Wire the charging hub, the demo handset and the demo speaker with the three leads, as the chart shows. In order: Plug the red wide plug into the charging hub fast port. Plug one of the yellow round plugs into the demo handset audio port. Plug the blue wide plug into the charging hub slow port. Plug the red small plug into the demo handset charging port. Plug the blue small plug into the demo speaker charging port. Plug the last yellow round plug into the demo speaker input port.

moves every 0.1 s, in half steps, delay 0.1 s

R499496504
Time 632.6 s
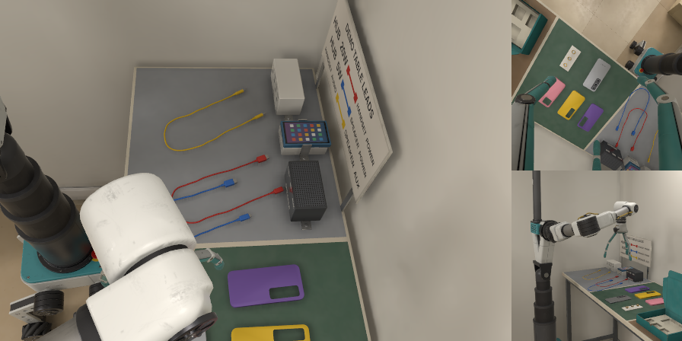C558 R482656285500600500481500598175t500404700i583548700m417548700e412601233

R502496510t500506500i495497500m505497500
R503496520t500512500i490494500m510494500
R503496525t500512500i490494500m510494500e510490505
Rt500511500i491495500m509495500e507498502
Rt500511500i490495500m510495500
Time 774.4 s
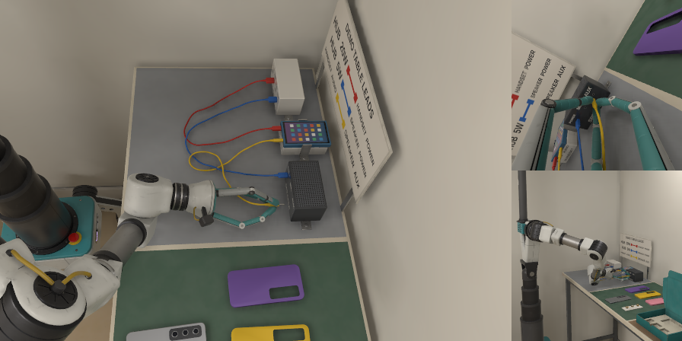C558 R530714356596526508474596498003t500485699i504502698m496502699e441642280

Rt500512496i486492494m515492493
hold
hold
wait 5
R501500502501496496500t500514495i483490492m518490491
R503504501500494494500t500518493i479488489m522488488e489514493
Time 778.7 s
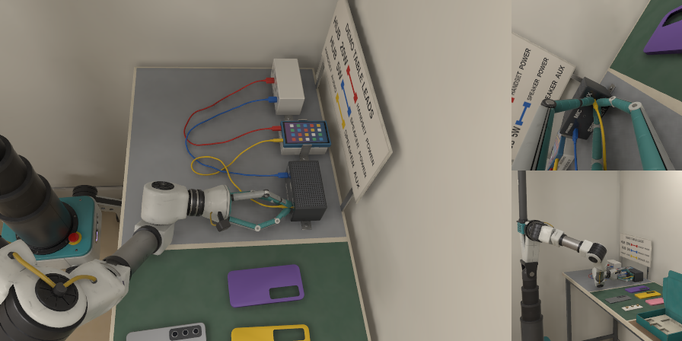C558 R538715356597523511477597498001t500488697i503502698m496503699e440647280

Rt500516495i478487489m522486488
Rt500519493i475485487m526485486
Rt500522492i472483485m529483484
Rt500525490i469482482m532481481
Rm531482482
Rt500516494i480489489m521488488
Rt500501499i501501497m500500497
Rt500490502i516509501m485509501
Rt500489501i517510501m483509501
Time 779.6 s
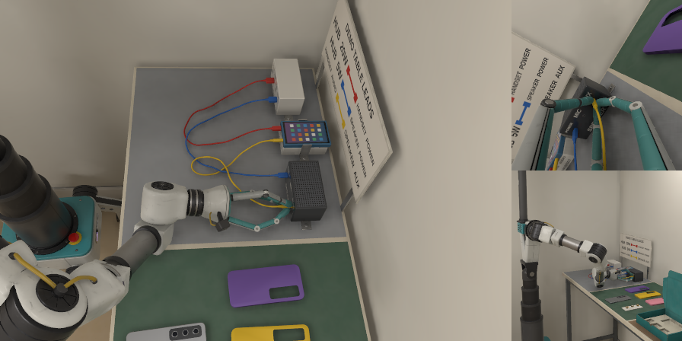C558 R538715356597523511477597498008t500484698i507504697m493504697e440647280

Rt500489502m485508502
Ri506503501
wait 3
R498494501
R489488500
R478480499499500503500
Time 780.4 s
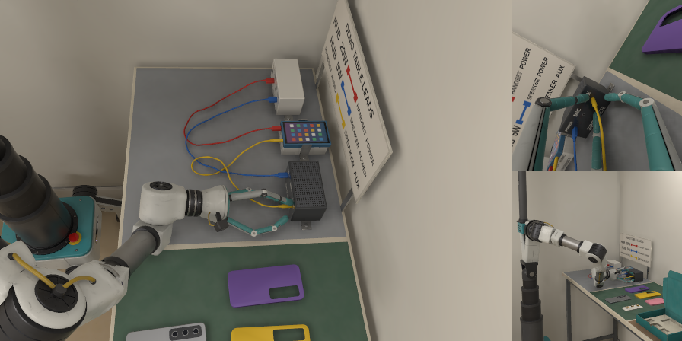C558 R537715356597523511477597498037t500475700i521512699m478512699e439647280

R474468499498502511500t500498500
R472458500497502522500t500501499e492450473
R477448500497504533500t500502499e493434470
R477440502496504542500t500502500
R471432502496502546500
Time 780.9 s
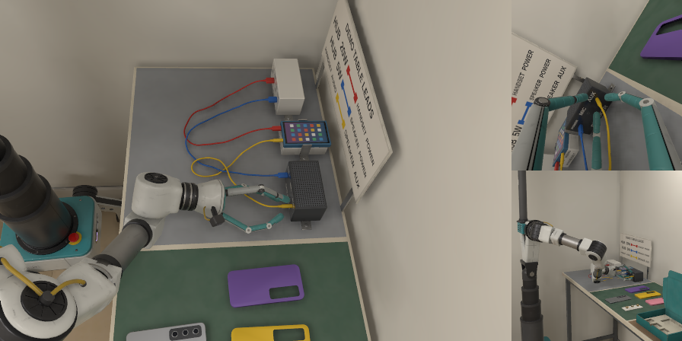C558 R533710355594534509466594497037t500475699i522512699m478512699e438638275

R460422502496502546500
R442408500495500544500
R427398497495498540500
R418396496496496536500
R418402496496496531500
